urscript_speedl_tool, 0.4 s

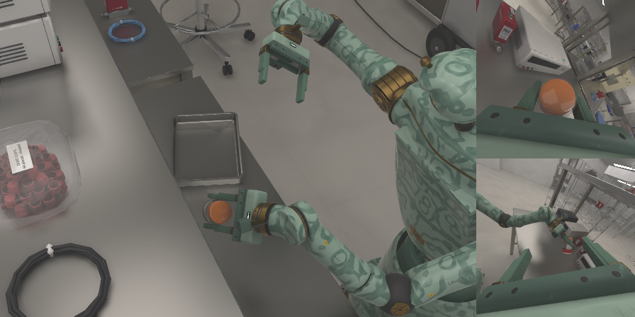R 94 824 996, -13 30 -94, -80 -59 -8, 99. L -64 987 770, -85 33 41, 14 -60 79, 55. Camera 1170, 0 73 69, 100 1 0

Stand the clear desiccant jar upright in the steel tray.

speedl(in_tool([0.012, -0.053, 0.121, 0.17, 0.00, -0.21]), a=5) # right
rq_move(26) # right
speedl(in_tool([-0.016, 0.116, -0.148, -0.57, 0.44, -0.69]), a=5) # left
rq_move(151) # left
